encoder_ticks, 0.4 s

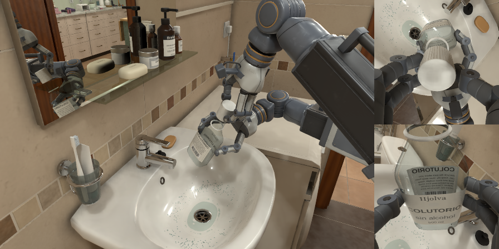R joints 24 93 43 76 -78 -20, 615 -165 1030, 58 78 -23, 78 -45 43, 63, tips 0 -44 145, 12 37 146, -12 36 146. L joints -33 121 165 -4 -98 165, 562 -141 1139, 37 -16 -92, 61 -70 37, 26, tips 0 24 144, 12 -22 146, -12 -16 146. Torso joints 552. Camera 401 440 1420, 37 -80 -48, -90 -43 0
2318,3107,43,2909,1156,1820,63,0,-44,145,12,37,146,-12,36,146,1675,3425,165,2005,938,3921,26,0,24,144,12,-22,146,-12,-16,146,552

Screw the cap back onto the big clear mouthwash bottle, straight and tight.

2318,3108,43,2909,1155,1820,49,0,-12,138,12,13,141,-12,12,140,1656,3422,160,1957,954,3928,11,0,-6,131,12,8,132,-12,2,139,552
